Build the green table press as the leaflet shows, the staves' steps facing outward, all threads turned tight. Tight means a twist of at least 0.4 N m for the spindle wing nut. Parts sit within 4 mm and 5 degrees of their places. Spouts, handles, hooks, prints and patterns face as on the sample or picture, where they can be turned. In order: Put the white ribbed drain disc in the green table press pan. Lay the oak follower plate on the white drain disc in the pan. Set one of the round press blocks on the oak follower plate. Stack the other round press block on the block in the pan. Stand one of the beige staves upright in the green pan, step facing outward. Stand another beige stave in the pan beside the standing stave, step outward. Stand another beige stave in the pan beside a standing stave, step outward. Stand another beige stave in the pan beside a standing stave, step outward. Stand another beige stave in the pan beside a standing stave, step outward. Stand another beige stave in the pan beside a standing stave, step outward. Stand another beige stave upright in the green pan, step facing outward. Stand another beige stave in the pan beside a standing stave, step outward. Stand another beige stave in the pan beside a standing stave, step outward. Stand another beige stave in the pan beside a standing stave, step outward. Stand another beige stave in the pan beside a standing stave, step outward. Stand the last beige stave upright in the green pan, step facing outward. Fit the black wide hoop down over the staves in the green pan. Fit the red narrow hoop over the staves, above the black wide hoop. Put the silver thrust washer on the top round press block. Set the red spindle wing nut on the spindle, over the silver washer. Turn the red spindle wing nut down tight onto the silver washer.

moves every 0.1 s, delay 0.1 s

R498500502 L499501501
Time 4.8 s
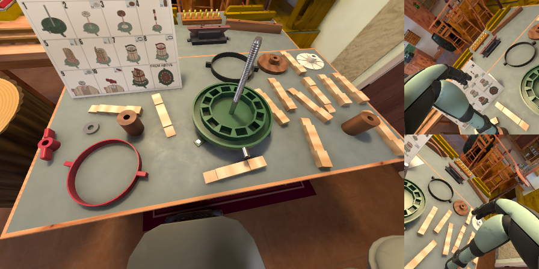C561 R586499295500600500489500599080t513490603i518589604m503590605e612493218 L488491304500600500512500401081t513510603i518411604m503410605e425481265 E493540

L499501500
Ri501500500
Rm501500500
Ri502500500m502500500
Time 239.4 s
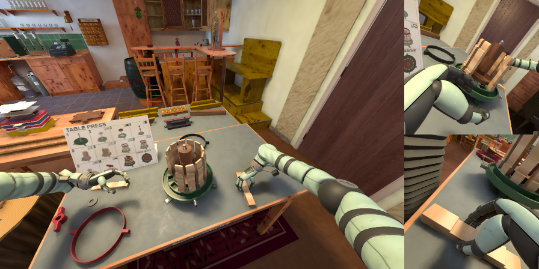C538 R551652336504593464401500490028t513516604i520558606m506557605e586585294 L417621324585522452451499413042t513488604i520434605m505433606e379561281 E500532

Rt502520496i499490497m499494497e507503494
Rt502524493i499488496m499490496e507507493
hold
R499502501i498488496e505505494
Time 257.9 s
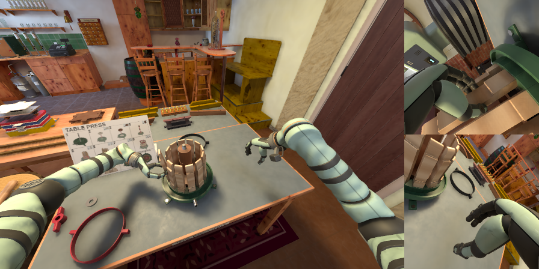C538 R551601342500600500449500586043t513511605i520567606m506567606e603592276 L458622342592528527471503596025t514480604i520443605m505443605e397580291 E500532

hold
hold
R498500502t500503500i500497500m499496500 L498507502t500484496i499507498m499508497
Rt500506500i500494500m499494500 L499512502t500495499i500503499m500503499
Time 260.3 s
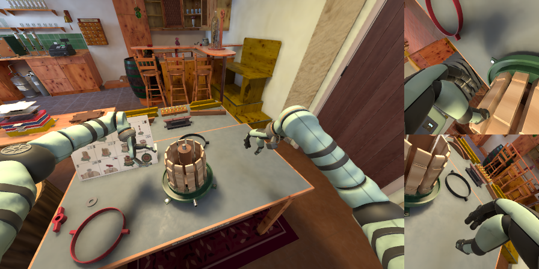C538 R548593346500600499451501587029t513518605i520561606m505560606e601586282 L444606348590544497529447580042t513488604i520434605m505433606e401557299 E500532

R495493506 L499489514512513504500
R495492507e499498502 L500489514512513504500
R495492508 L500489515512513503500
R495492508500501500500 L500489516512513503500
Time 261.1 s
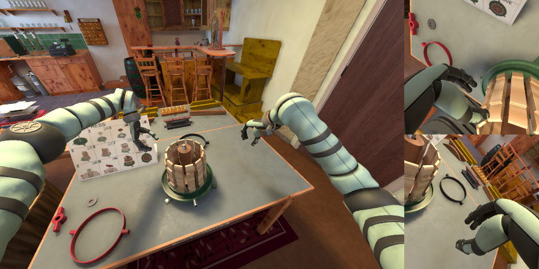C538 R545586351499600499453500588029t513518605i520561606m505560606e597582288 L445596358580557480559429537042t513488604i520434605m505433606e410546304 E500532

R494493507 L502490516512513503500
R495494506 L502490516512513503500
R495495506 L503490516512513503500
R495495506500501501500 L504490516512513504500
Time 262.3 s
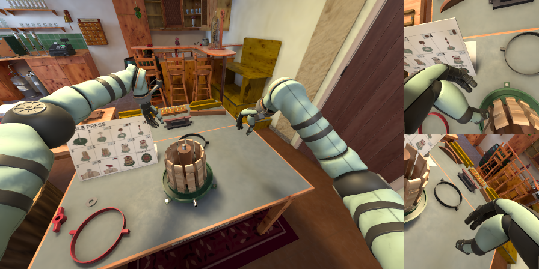C538 R540579358498600498454501589029t513518605i520561606m505560606e591575295 L451582376555580477567441456042t513488604i520434605m505433606e419536305 E500532

R497498503 L505491517512513503500
R497498503 L505492516512513503500
R497499504 L505493515511512502500
R497499504 L504494513509510502500
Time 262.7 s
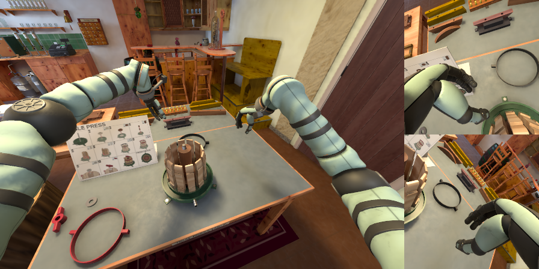C538 R540577359498600498455501589029t513518605i520561606m505560606e590574296 L453578383546587481558454433042t513488604i520434605m505433606e421535305 E500532

R497499503 L502496510506506501500
R498499503 L501498507504504501500
hold
hold
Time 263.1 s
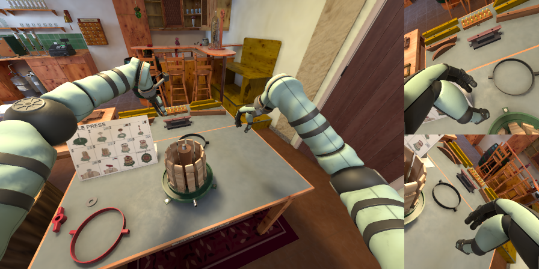C538 R539577360498600498455501589029t513518605i520561606m505560606e590573297 L455576387542589486551463422042t513488604i520434605m505433606e421535305 E500532

R498500501
hold
hold
R499504502 L499504502
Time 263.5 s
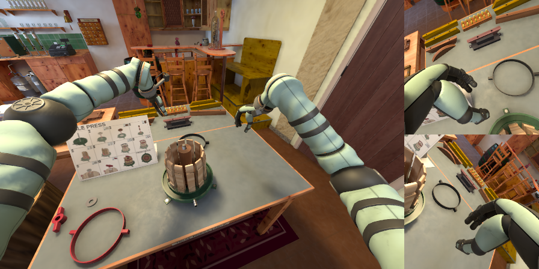C538 R539577360498600498455501589029t513518605i520561606m505560606e590573297 L455576387542590486551464422042t513488604i520434605m505433606e421535305 E500532

R499509502e513504496 L499510503e499502501
R499515502e517505498 L499515503e496508502
R499519503499500500500e518510499 L499520503e494513503
R499522504e517513499 L499522504e493514504
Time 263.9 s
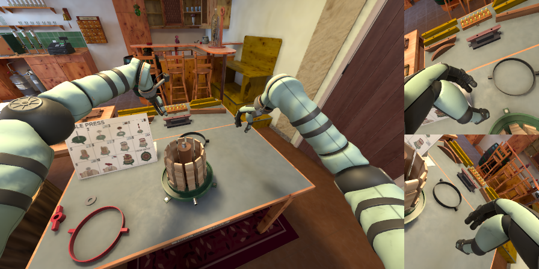C539 R539577358498600498455501589029t513518605i520561606m505560606e592571296 L455577385542590486551464422042t513488604i520434605m505433606e420535305 E500532

R499526503e518516498 L499527503499500499500e492516504
R499524501e517517499 L499525502e492516504
R499523501e515518500 L499523502e492517505
R499521501e514517500 L499522502e493517505
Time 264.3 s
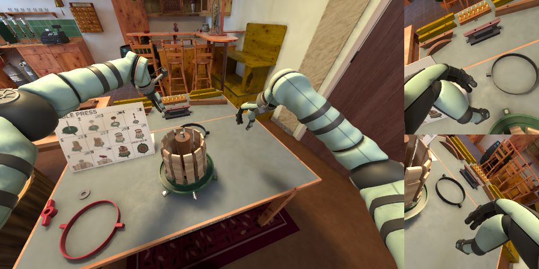C541 R539577353498600497455501589029t513518605i520561606m505560606e597567291 L455577380543589485551463422042t513488604i520434605m505433606e416532301 E500532

R499521502499500500500e513517500 L498521502e494516505
R498520502e512516500 L499520501e494515505
R498518501e513516500 L499519501e495515505
R499520501e513517500 L498520502e495516505
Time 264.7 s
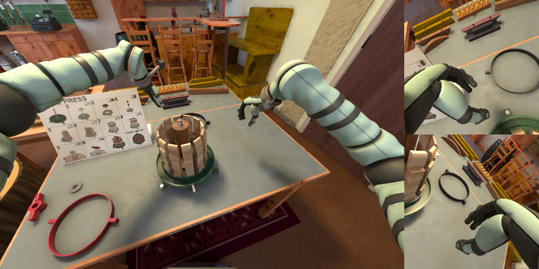C544 R539576347498600497455502589029t513518605i520561606m505560606e600563287 L455575374543589485551463422042t513488604i520434605m505433606e412530296 E500532

R499520501e513517500 L499521502499500500500e496517506
R499519502e513516501 L499519502e496516506
R499520502e512518501 L499521501e495518506
R499519501e512518501 L499520501e495518506
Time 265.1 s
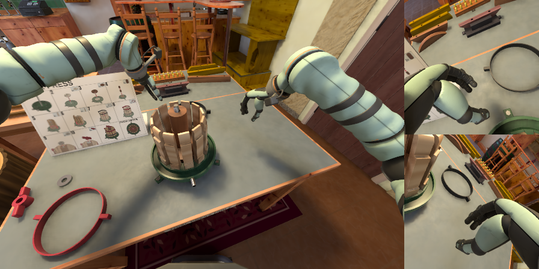C547 R539572340498600497455502589029t513518605i520561606m505560606e603558282 L455571367542589485551462423042t513488604i520434605m505433606e408526292 E500532

R499520501e512517500 L499521501e495519506
R498520501e512517500 L499521501e496519506
R498519501e511516500 L499518501e496518506
R499517501e511515500 L499517501e497518506
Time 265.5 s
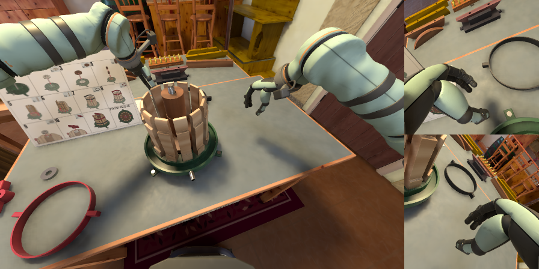C551 R539568333498600497455502589029t513518605i520561606m505560606e606552277 L455568360543589485551462423042t513488604i520434605m505433606e405523286 E500532

R499516501e511515500 L499517501e497517506
R499517500e511515500 L499518500e497518506
R499518501e511515500 L499518500e497519507
R498517501e511515500 L499517501e496520507
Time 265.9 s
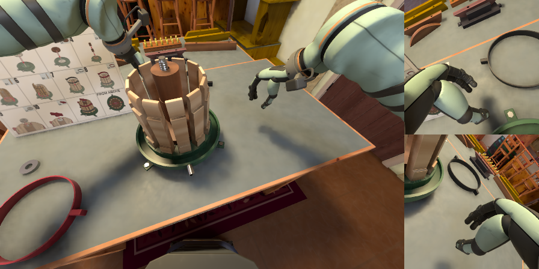C555 R540563325498600497455502589029t513518605i520561606m505560606e608546272 L455562352543589485551462423042t513488604i520434605m505433606e402519281 E500532

R498516500500500500500e511514500 L499516500500500500500e497520507
R499512500e510512500 L499512500e497519506
R499506500e509507498 L499507500501500500500e499514505
R499501499501500500500e508500494 L500501499e501504503
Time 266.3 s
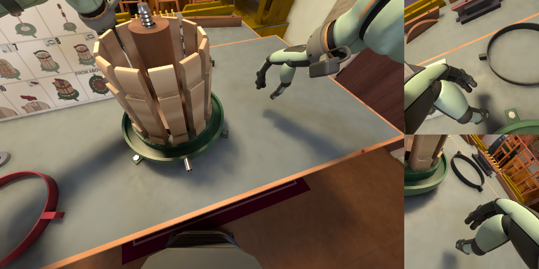C559 R540555316498600497455501589029t513518605i520561606m505560606e611537267 L455554344542589485551463423042t513488604i520434605m505433606e398514275 E500532

R498499499e507497492 L499498499
Re506499493
hold
hold
